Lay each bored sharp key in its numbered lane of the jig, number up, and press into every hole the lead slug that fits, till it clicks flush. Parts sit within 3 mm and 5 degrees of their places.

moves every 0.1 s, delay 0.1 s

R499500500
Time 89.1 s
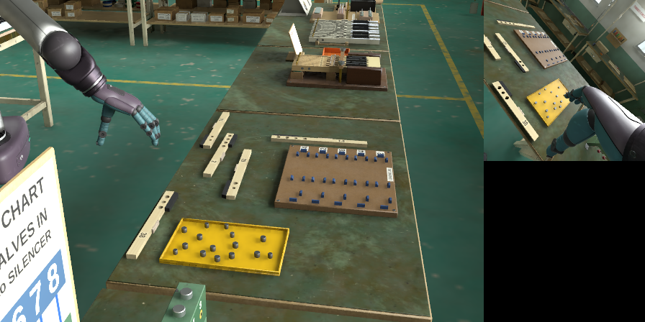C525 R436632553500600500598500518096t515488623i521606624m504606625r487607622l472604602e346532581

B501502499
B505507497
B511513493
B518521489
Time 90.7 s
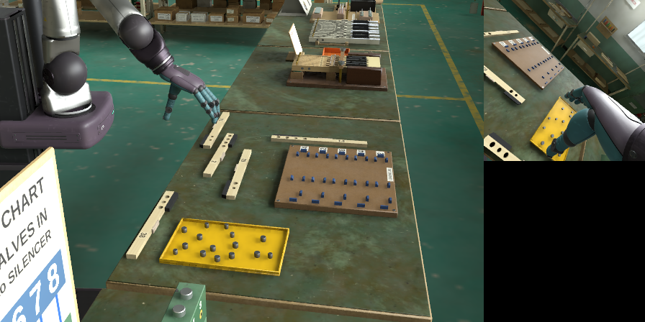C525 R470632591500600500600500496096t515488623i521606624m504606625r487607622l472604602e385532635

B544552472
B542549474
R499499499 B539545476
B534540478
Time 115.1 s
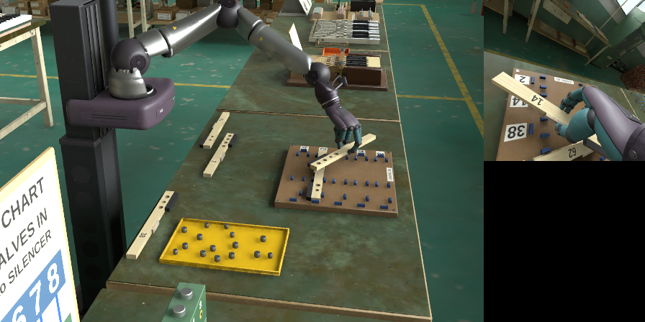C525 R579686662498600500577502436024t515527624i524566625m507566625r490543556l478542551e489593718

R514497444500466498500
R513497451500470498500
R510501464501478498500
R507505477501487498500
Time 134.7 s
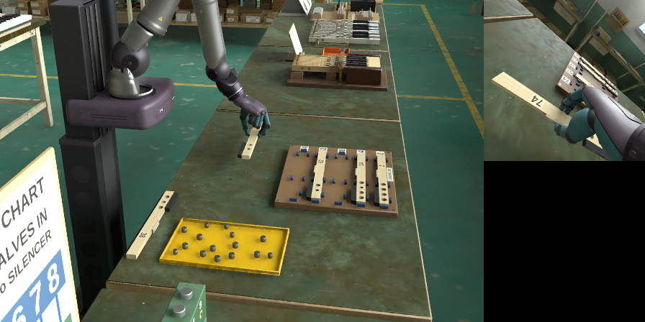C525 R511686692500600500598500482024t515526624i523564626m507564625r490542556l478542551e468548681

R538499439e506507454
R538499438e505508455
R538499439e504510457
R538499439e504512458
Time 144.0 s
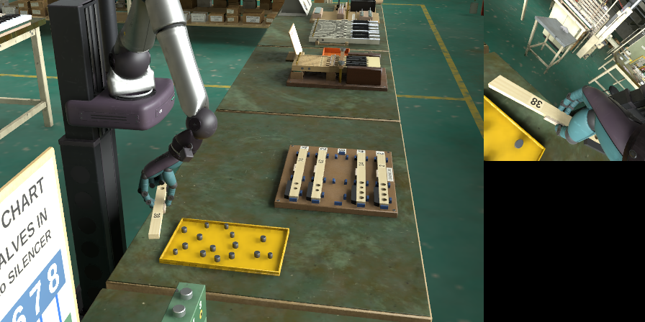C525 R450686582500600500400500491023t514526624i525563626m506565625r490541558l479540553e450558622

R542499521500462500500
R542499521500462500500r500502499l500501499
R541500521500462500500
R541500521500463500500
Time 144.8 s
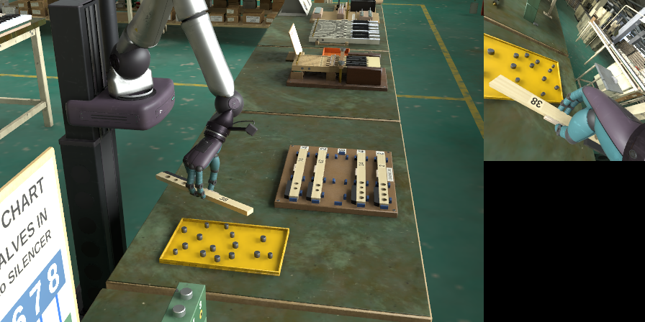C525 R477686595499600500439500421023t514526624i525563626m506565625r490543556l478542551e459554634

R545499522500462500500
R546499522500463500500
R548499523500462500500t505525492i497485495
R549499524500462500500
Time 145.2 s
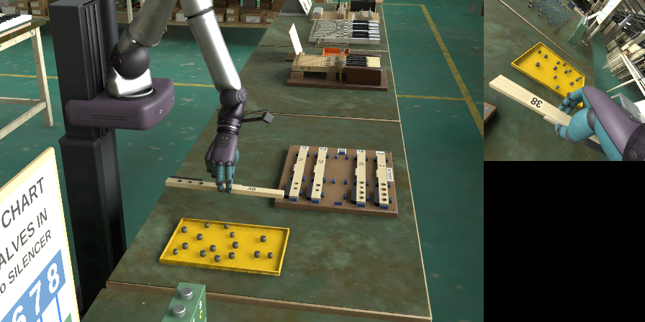C525 R494686603499600500484500401023t515526624i525563626m506565625r490543556l478542551e462553640

R551500525500462499500
R553500526500463499500
R556499528500463499500
R559499529500463500500
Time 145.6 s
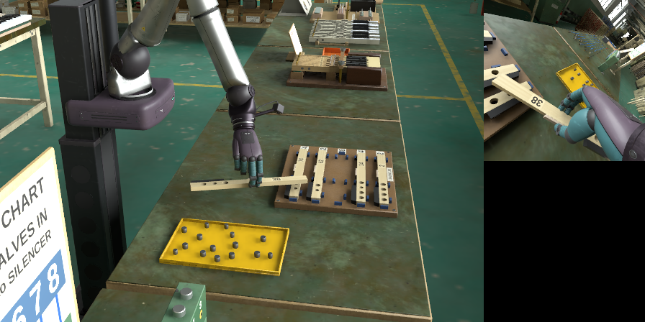C525 R512686612500600500528500404024t516525625i524563626m506564625r490543556l478542551e465554643

R563499530500462500500
R565499531500462500500
R568499532500463499500
R569498533500464499500
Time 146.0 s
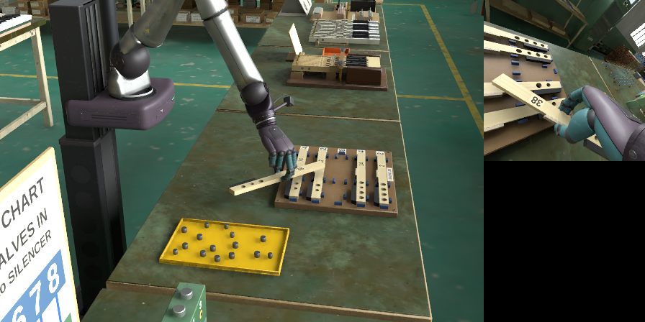C525 R530686621499600500563501422024t516525625i524563626m506564625r490543556l478542551e469556644

R567499532501466499500
R564499530501468499500e526518515
R557499527500471499500e523519510
R551499524500475499500e515523486
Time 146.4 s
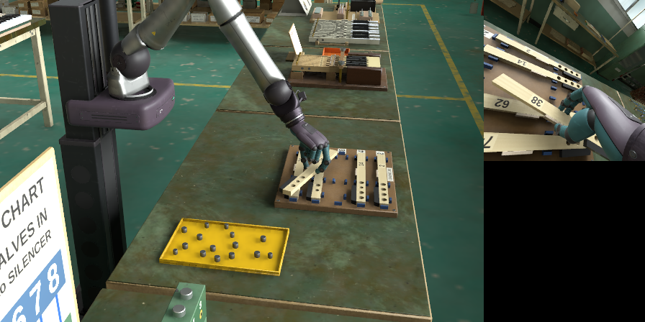C525 R553686632499600500588501453024t516525625i524563626m506564625r490543556l478542551e477561647

R543500520500479499500e506529463
R532504513501485499500e502530458
R520509507500490499500t502525493e503526470
R509508504e504517486
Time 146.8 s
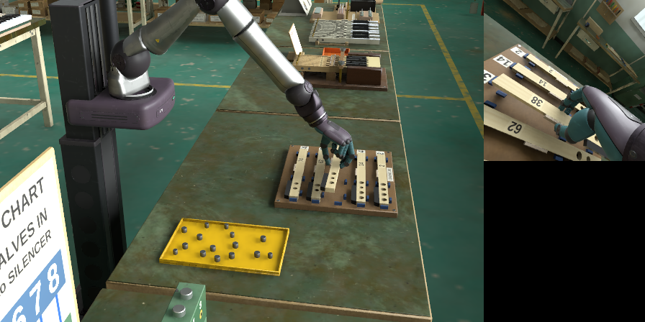C525 R568687640499600500598501478024t516525625i524563626m506564625r490543556l478542551e480570640

Re503508495
Re501503499
Re501501500
R499500499501500500500e501501500
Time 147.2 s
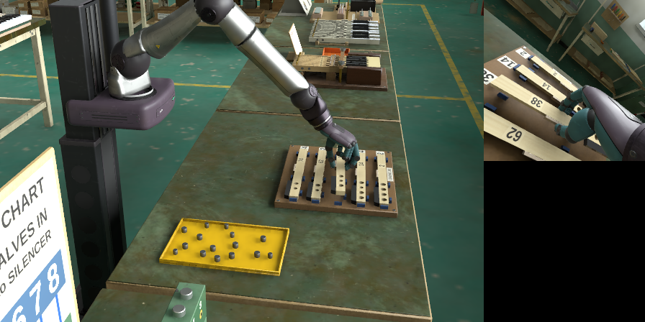C525 R571689641500600499598500482024t515525625i524563626m506564625r490543556l478542551e481574636

hold
hold
hold
hold
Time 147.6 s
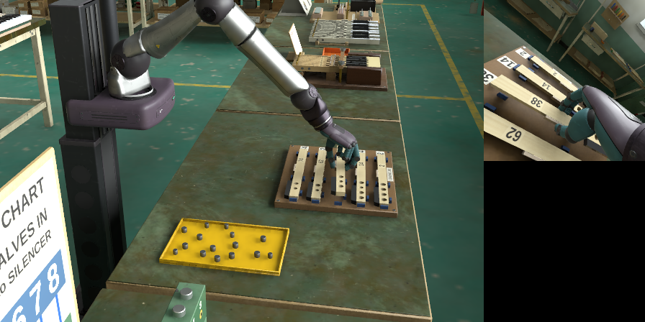C525 R571689641500600500598500482024t515525625i524563626m506564625r490543556l478542551e482574636

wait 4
R499501500499501500500
R499503500499503500500
R499506501t504525492i497484495m500491497
R499508501
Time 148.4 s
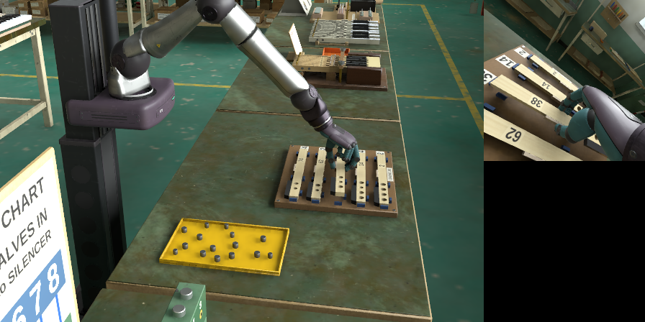C525 R571690640500600500598500481024t515525625i524563626m506564625r490543556l478542551e482574638

R499510500
R499510500
R499508500
R499506500
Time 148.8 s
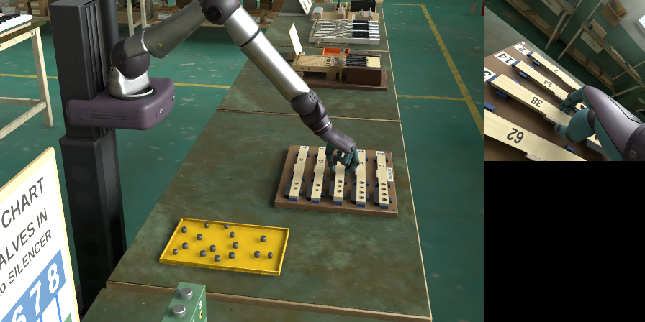C525 R571693641500600499598500480024t515526625i524563626m506564625r490543556l478542551e485575641

hold
R499502500
hold
hold
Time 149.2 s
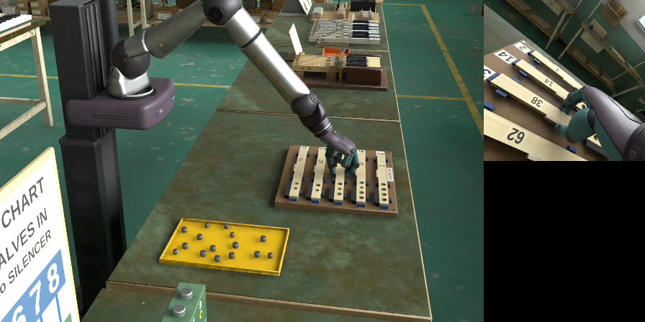C525 R571694641500600499598500480024t515525625i524563626m506564625r490543556l478542551e486576642

hold
Rt502513497i499492497m500495498
R499499500t500500501i500499500m500499500
Rt500498500i500502500m500502500
R498497500t500496500i500504500m500504500
R498492500t500492499i500513500m500511500r500499502l500499501
R499485500t500492499i500512499m500510500r500496504l501497503
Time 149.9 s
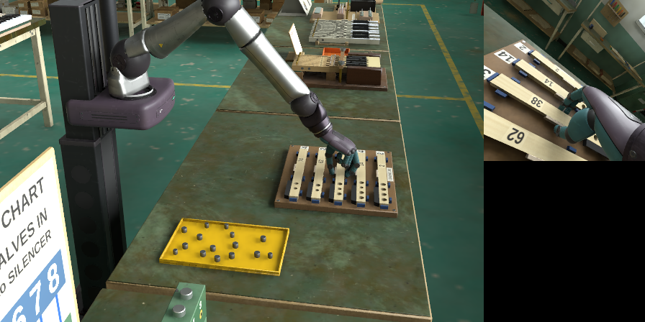C525 R571694641500600499598500480031t515522625i524567626m507568626r490543556l478542551e485575641

R499482500t500497499i500508499r500499505l500499504
R499482500i500501500m500502500r500499503l500499503
R498488500i500499500r500501504l500501504
Rt500501500l501499504
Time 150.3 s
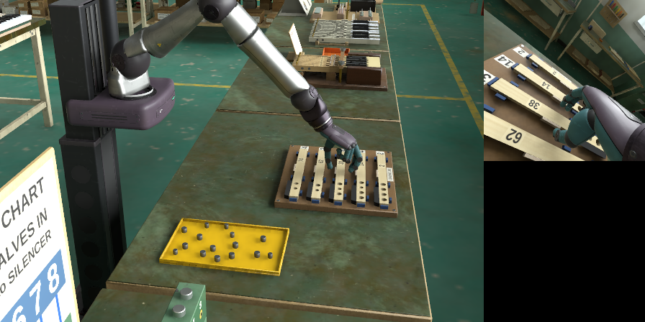C525 R571689641500600499598500480045t515516624i524577625m507576626r490541561l478540555e483573639

Rr500501503l501499504
R499499500r500500502
hold
Rr500499501
Ri500502500m500499499
Rt500493502i498509502m499490495
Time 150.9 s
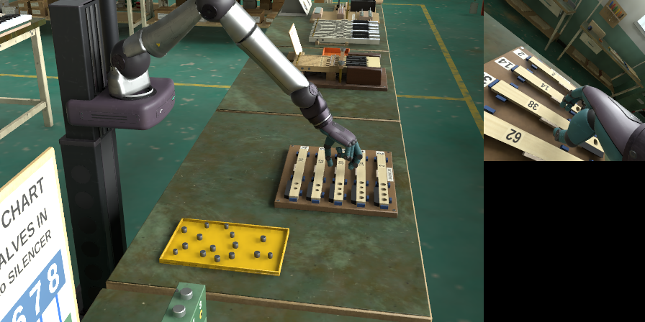C525 R571688641500600499598500480044t515517624i524575625m507576626r490541565l479539559e482573638

Rt500483501i495520501m498477480
Rt500475499i493525498m499471462r500500501
Rt501478497i494520496m501480458
Rm501491471
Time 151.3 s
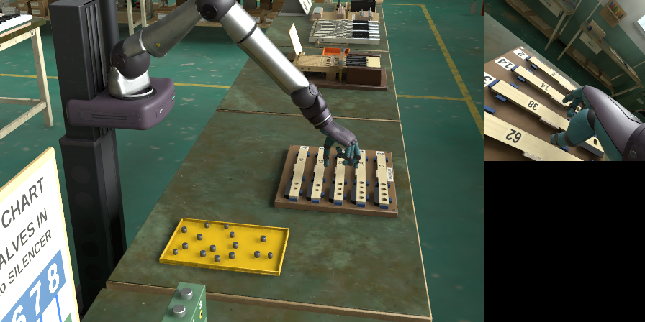C525 R571688641500600499598500480057t515502625i519595626m505552604r490541565l479539560e482573638

Rt500494499i498504499m501499489
Rm500500496r500499500
Rm500500498
hold
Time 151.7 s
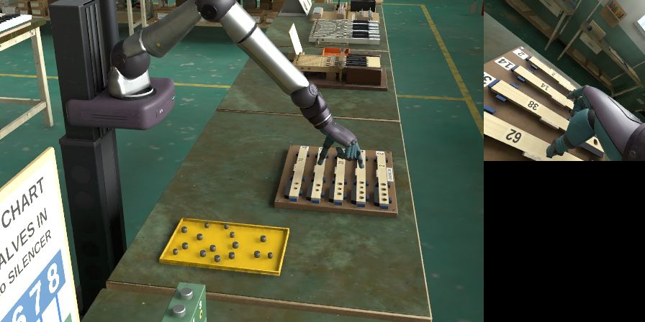C525 R571688641500600499598500480073t515488623i515606623m506544575r490540566l479539560e482573638

R497499497t500512502i500488502
R492500493
R486500487t500513501i500488501
R481500482t500509496i500489491
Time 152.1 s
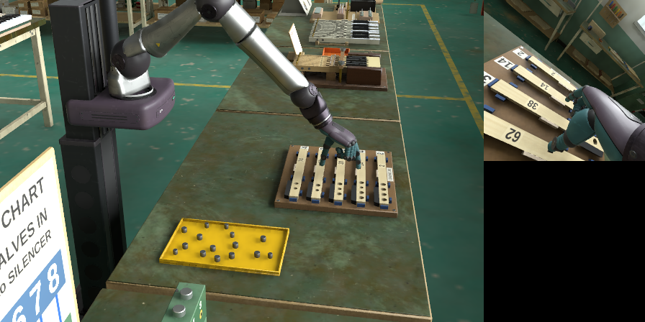C525 R570688640500600499598500480058t515497625i515596626m506544574r490540566l479539560e481572638

R476499478t500509491i500489488
R472500474501500500500t500510485i501489483e489489497
R469500470t501509485i501490489e487489495
R466501468t501512490i501490495e480493480
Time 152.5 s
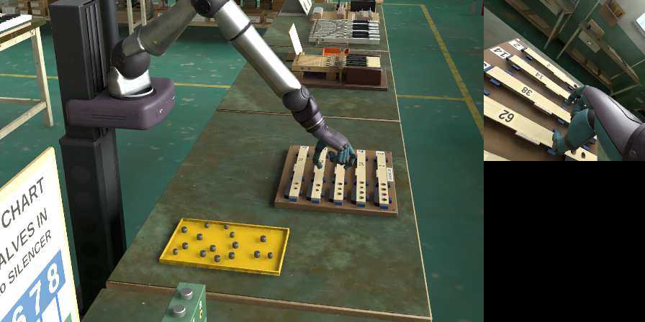C525 R563688633500600500598500480037t515510616i516581613m506544574r490540566l479539560e478569637

R465501467t501512495i501490499e472498465
R464501467t501510499i501495500e466501458
R464501467t500502500i500496500e466502462
R464501467t500499500i500498500e467501469
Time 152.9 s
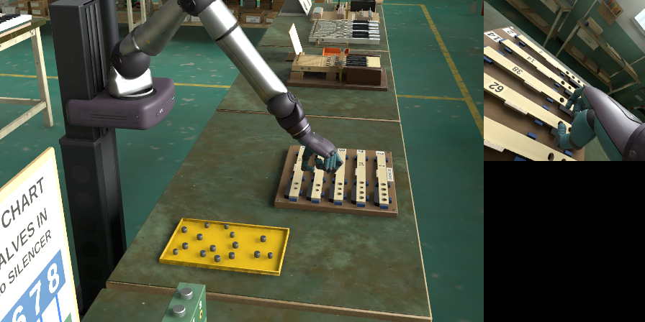C525 R553688622500600500598500480017t517524606i517569608m506544574r490540566l479539560e470567628

R465500467500499500500e469500474
R465500467t501503500e470499478
R464500467t500501499i500498499e471499482
R464500467t500503499i501495498m500500498r500501498l500501498
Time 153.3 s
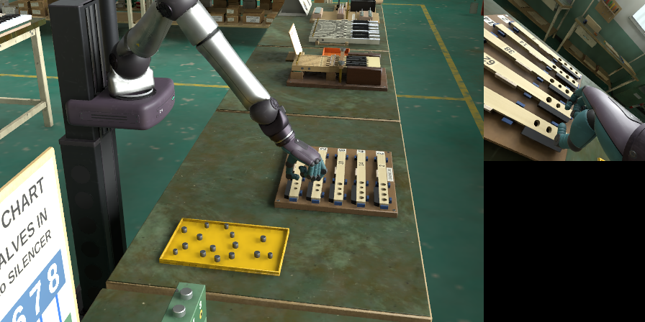C525 R541689610500600500598500480017t517524607i517567608m506544574r490540566l479539560e459568617

R464501467t500500499i500499500m501500500r500501500l500501500
R465501467t500503499i500498499m500500499r500500499l500500499e476498489
R465501468t500501501i499503501m500500501r500500501l500500501e475499488
R465500467e477499490
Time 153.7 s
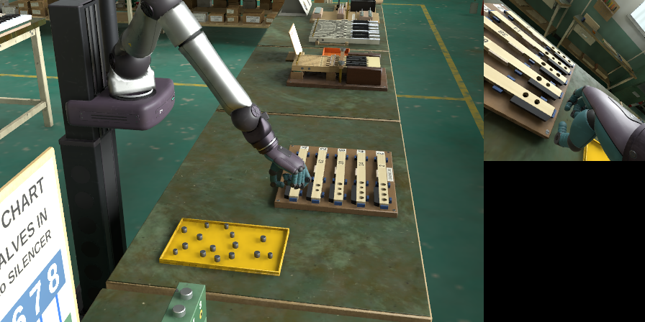C525 R530689599500600500598500481013t517526605i518565607m507543573r490541565l479540559e450567613

R465500467e480498493
R465500467e482498494
R465500467e483499495
R465500467e485499495
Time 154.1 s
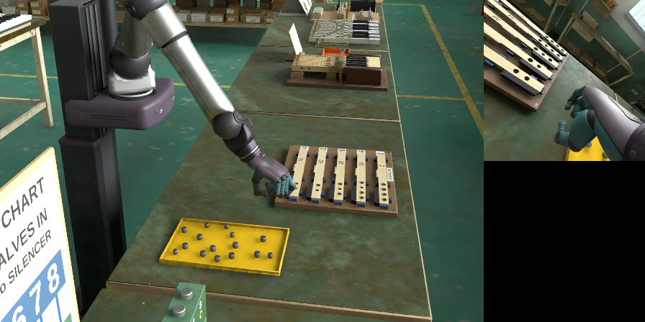C525 R518689587500600500598500481013t517527607i517567608m506543574r490541566l478540559e442566610

R462500464e484500495
R456500458e483502494
R454506457e482508489
R457516460e482516484
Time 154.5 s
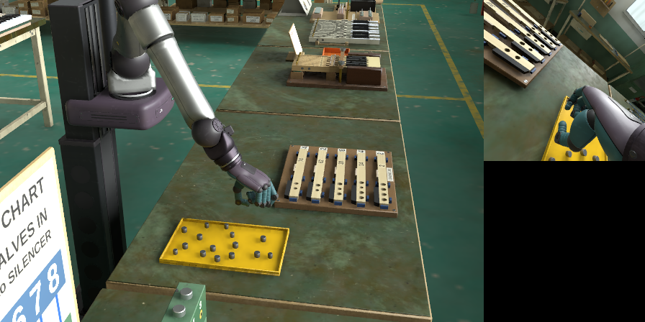C525 R506689575500600500598500481013t517527607i517567608m506543574r490541566l478540559e437566608

R468524471500499500500e485522481
R482526483e489524482
R492521494e494518487
R498512500e497510493
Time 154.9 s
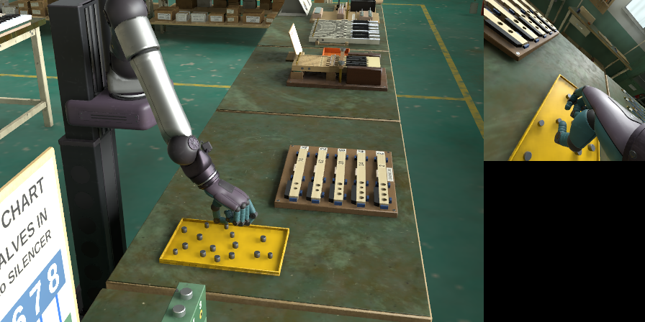C525 R494696563500600501598500481013t517527607i517567608m506543574r490541566l478540559e431572602

Re499504497
hold
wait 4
R500499502
hold
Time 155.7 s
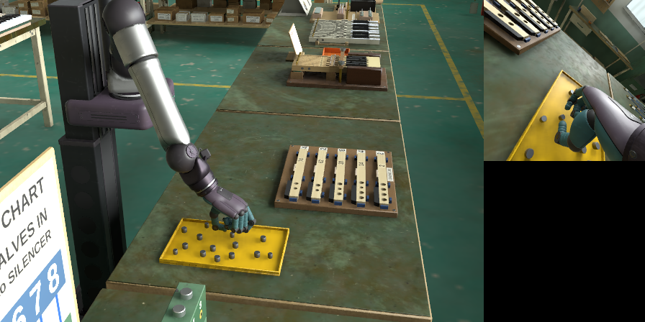C525 R494699563500600500598500481013t517527607i517567608m506543574r490541566l478540559e431575600

hold
hold
R500503500t501505500i501495500
R500507500
R500508500i501495500
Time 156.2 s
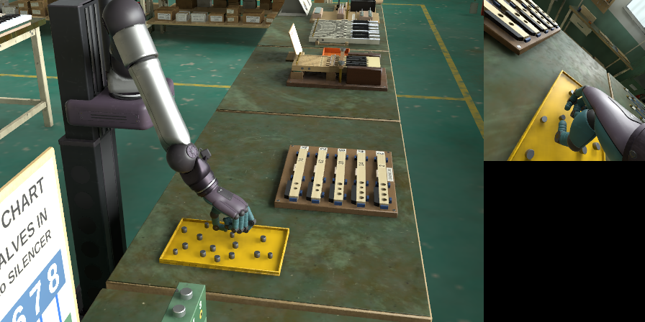C525 R494700563500600500598500481008t518531607i518564608m506543574r490541566l478540559e431576600

Rt500502500i500495500
Ri500495500
Rt500501500i501495500
Rt500503500i501495500
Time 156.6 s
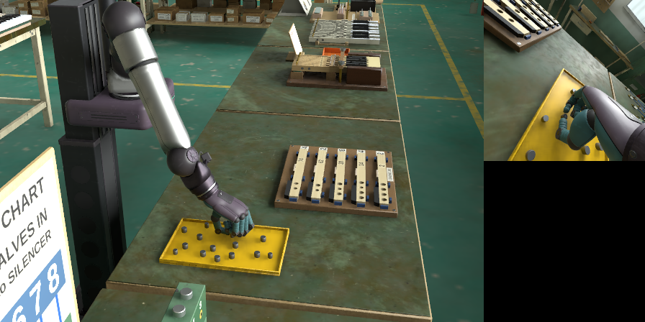C525 R494702563500600500598500481004t518533607i518559608m506543574r490541566l478540559e431577599

Rt500503500i501495500
Rt500501500i500499500
Rt500501498i500498498
Rt500504497i500496497m500500497r500500497l501500498
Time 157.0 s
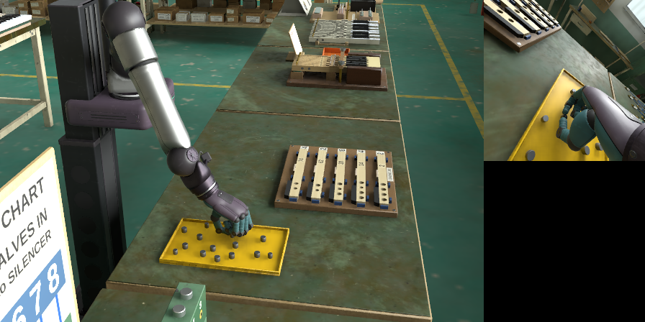C525 R494701563500600500598500481001t518534607i519556609m506543574r490541566l478540559e431577599

Rt501505497i501495497
Rt501506498i501494497m500500497r500500497l501500497
R499497501t501505498m500500497r500500497
R499490501t500503499i500496498m500500497r500500497l500500498
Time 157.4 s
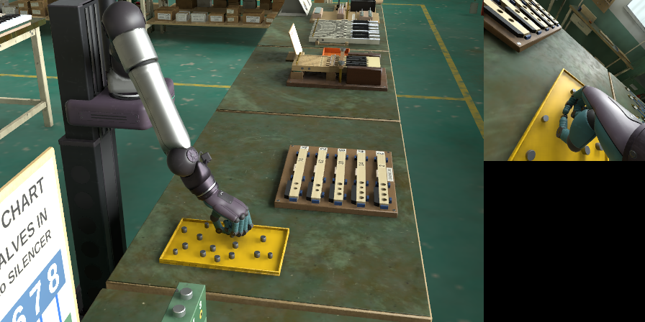C525 R494702563500600500598500481000t518534606i519556608m506544570r490541562l479540556e431577599

R500481502m500500497r500500497l500500498
R506470509499500500500m500500497r500501498
R513466519l500501499
R524472533
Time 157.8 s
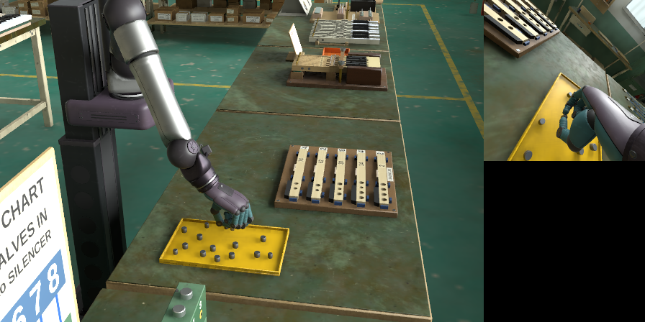C525 R495695564500600500598500481001t518534606i519556608m507544567r490541560l479540554e431573602

R532484544
R537494551
R539497553
R539499553
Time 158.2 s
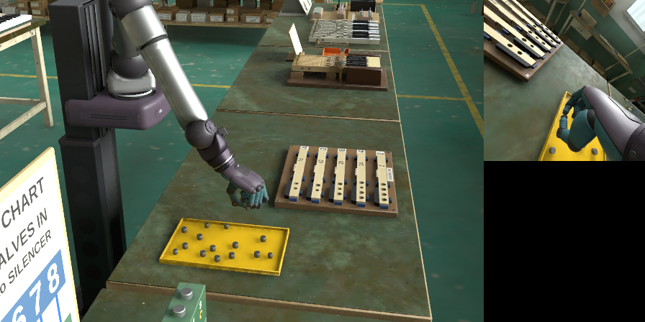C525 R505690578500600500598500481001t518534606i519556608m507544566r490541559l479541554e434566607

R539499553
R539500554
R539499554e511514494
R539499553
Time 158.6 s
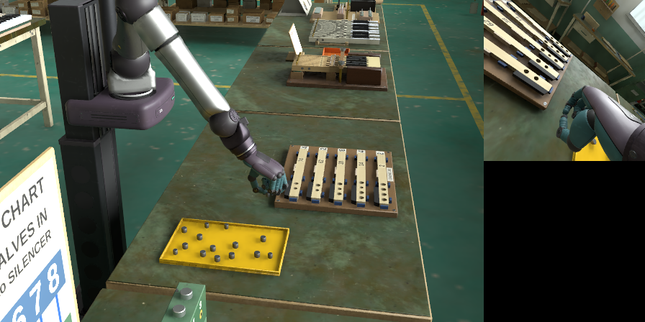C525 R521690598500600500598500481001t518534606i519556608m507544566r490541559l479541554e439569607

R538499553
R536500549
R532503544e524519496
R523508531500500499500
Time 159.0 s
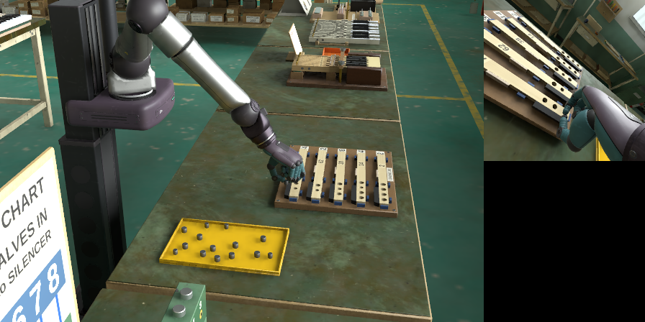C525 R532690613499600500598500481001t518534606i519556608m507544566r490541559l479541554e444573606

R513512519
R505510508
hold
hold
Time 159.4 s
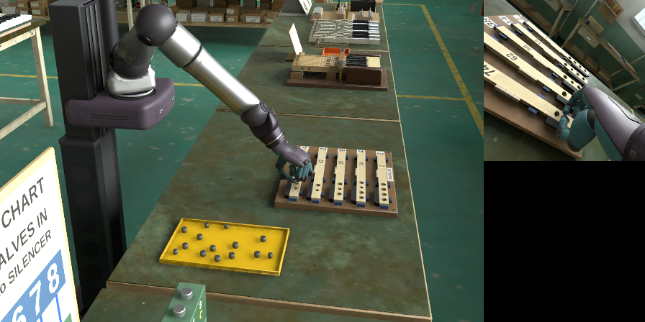C525 R536693620500600500598500481001t518534606i519556608m507544566r490541559l479541554e448579603

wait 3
R499500500
hold
hold
R500500503
R502499506
R503500508
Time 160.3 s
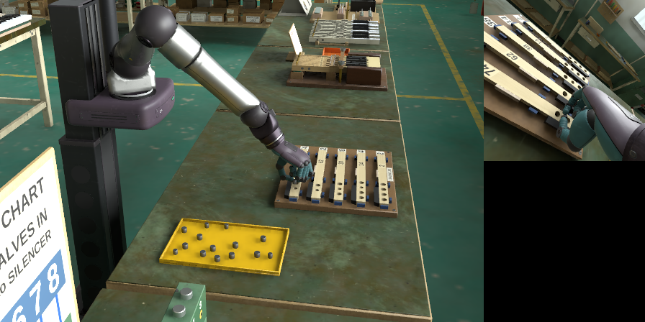C525 R536694620500600500598500481001t518534606i519556608m507544566r490541559l479541554e448580603

R503500508
R502501505
R501501503
R500503501
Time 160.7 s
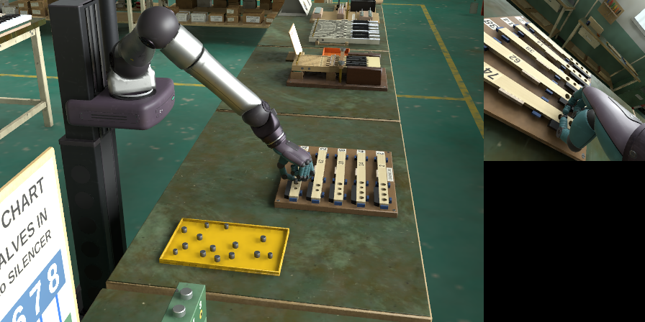C525 R538694622500600500598500481001t518534606i519556608m507544566r490541559l479541554e450581603

R499504501
R499504500
R499504500
hold
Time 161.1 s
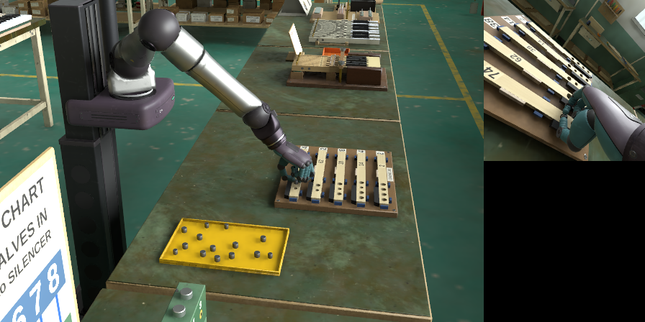C525 R538695622500600500598500481000t518534606i519556608m507544566r490541559l479541554e450582603

hold
hold
hold
Rt500501500i500498499
